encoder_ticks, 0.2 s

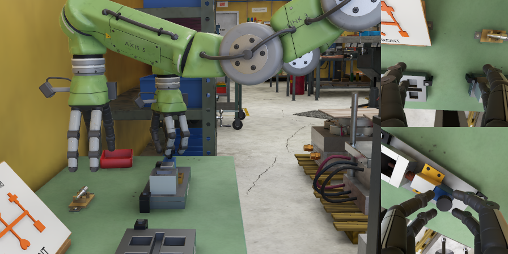R joints 1 -36 67 70 135 127 -168, 408 -204 97, 0 1 -100, 52 -85 -1, 29, tips 19 -24 146, 18 22 146, -18 21 146, -18 -22 146. L joints -16 5 45 60 125 141 -129, 529 69 152, 0 0 -100, 0 -100 0, 126, tips 18 74 147, 18 -74 147, -18 -74 147, -18 74 147. Torso joints 819. Base. Camera 323 885 353, 3 -98 -18, -100 -3 -2
2065,1643,2809,2848,3588,3493,138,29,19,-24,146,18,22,146,-18,21,146,-18,-22,146,1866,2102,2560,2728,3472,3655,582,126,18,74,147,18,-74,147,-18,-74,147,-18,74,147,819,0,0,2048

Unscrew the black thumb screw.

2066,1654,2789,2862,3583,3502,251,43,19,-29,147,18,29,147,-18,29,147,-18,-28,146,1866,2103,2560,2728,3472,3655,582,126,18,74,147,18,-74,147,-18,-74,147,-18,74,147,819,0,0,2048
